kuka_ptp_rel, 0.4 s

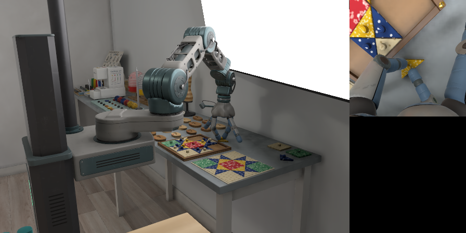R joints 31 -59 51 82 -3 50 29, 590 133 25, -7 0 -100, 100 1 -7, 10, tips 0 -14 158, 123 0 139, 0 15 157, -123 0 139. Torso joints 568. Base. Camera -245 -963 465, 46 85 -24, 87 -48 -3

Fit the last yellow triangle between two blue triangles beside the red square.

PTP_REL {A1 0.11, A2 -0.18, A3 -1.87, A4 0.53, A5 -0.08, A6 1.32, A7 0.17}
GRIP(7.7)
SET_ring({ring_x 0.7, ring_y 0.0, ring_z 0.2})
